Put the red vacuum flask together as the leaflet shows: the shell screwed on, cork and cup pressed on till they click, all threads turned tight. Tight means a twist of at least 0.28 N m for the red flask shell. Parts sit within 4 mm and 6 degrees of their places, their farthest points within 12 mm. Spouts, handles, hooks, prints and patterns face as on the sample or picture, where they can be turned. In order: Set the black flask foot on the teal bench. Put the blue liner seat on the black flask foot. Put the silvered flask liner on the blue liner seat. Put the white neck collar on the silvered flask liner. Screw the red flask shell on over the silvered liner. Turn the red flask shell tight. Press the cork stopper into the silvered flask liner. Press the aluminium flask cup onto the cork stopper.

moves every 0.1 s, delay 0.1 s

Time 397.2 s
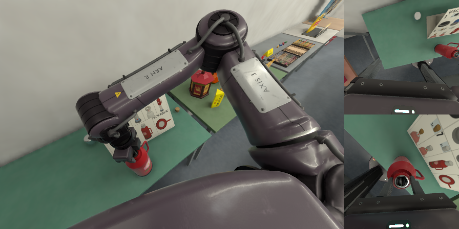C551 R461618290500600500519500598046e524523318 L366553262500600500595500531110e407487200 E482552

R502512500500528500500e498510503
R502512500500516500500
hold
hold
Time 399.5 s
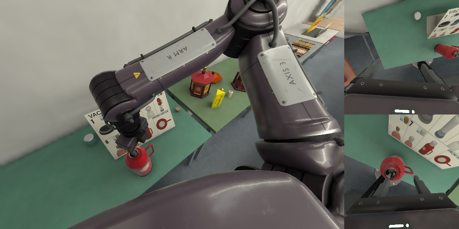C551 R471608301495600502534500594059e545515319 L366553262500600500595500531110e408487199 E482552

R533504543502497504500e546506504
R531508542502497503500e540508502
R529511542501498502500e534509501
R528514542501499502500e530511500
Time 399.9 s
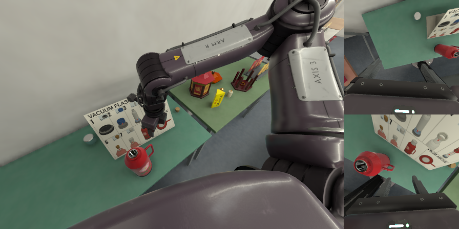C551 R484610319489599503530500595058e564517320 L366553262500600500595500531110e408487198 E482552

R528517542501498503500e527513500
R526519543501498503500
R524520544501499503500
R522522543501499502500
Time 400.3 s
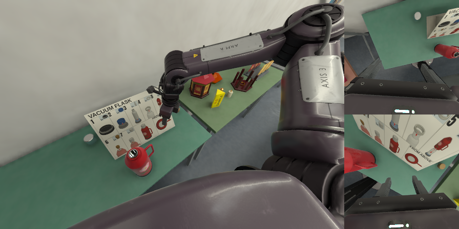C551 R495618339485599504528500596058e575524320 L366553262500600500595500531110e407487198 E482552

R519523543502498502500
R517525543502498503500e499513504
R516526543501498503500e497519506
R514526543501498503500e495526508
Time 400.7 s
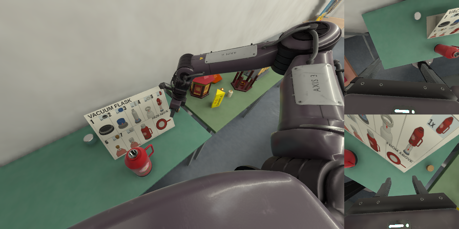C551 R504630361481598505524500597058e576531322 L366553262500600500595500531110e408487198 E482552

R512528542501499503500
R510530541501499502500
R508531539502498502500
R506531535502498503500e480532507
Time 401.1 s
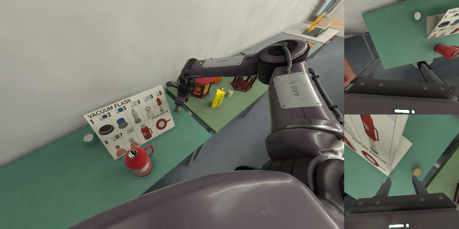C551 R508642377478597505522500597058e569541325 L366553262500600500595500531110e407487198 E482552

R505530528e478531507
R504523518
R501514510501500501500
R501506503
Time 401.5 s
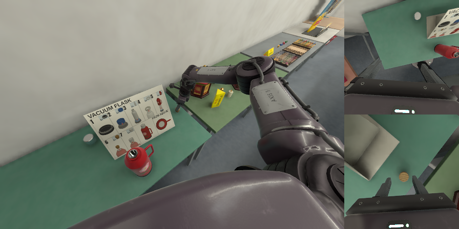C551 R510653388475597505521500598058e562551326 L366553261500600500595500531110e408487198 E482552

hold
hold
hold
hold
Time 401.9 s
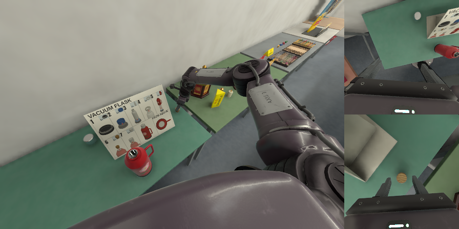C551 R510654389475597506521500598058e562551327 L366553261500600500595500531110e408487198 E482552

R500503499
R500507499499499500500
R500512498
R500515498
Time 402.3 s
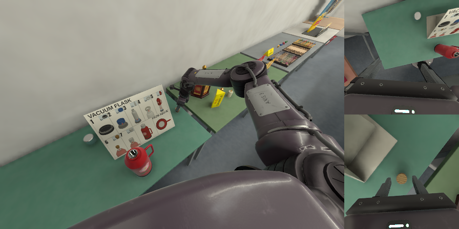C551 R509658389475597505520500598058e560554327 L366553261500600500595500531110e408487198 E482552

R500514498
R501508499
R501504499
hold
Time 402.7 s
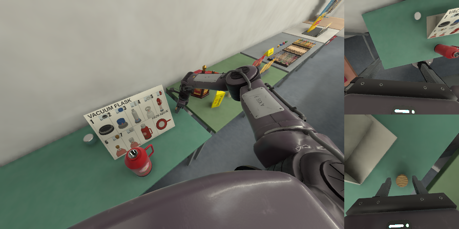C551 R509662389475597505520501598058e559557327 L366553261500600500595500531110e408487198 E482552

hold
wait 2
R501498499501500501483
R502498498501500501460
R502498498500501500460
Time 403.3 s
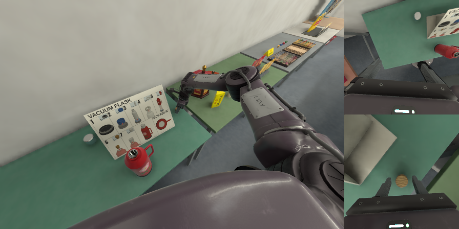C551 R509662389474596505520500598054e560557327 L366553261500600500595500531110e408487198 E482552

R501499499500500500460
R500499499500500500461
hold
hold
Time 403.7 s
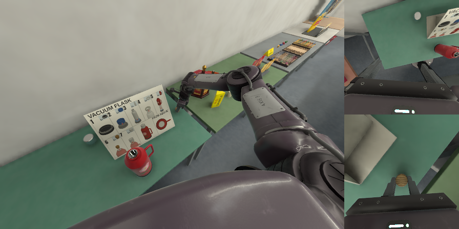C551 R509662389475597505521500598031e560557327 L366553261500600500595500531110e408487198 E482552

hold
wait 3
R501493496
R501486492
R501474485
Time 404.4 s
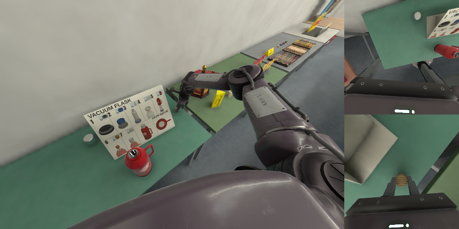C551 R509659387475597506521500598031e563554326 L366553261500600500595500531110e408487198 E482552

R501465477e524475496
R499460469e527473494
R498460463e529474491
R496461461
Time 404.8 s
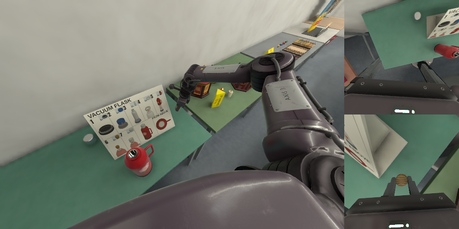C551 R509643375474596506521499598031e576542323 L366553261500600500595500531110e408487198 E482552

R494463459
R491463459
R489465458
R486468457e508485494
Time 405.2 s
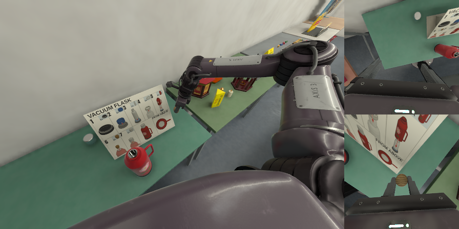C551 R505626357474596506521499598031e585535319 L366553262500600500595500531110e408487198 E482552

R484469457e502485496
R481471457e497488499
R478474456e492488501
R476477457e486487503
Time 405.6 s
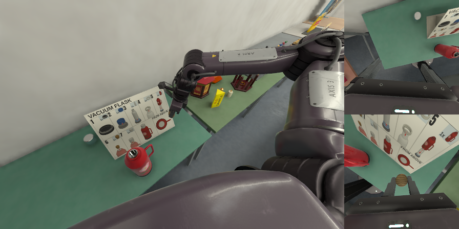C551 R496614339474597506521499598031e584530318 L366553262500600500595500531110e407487198 E482552

R474479456e481488505
R472481456e475487506
R471484456e470487506
R470486456e465488506
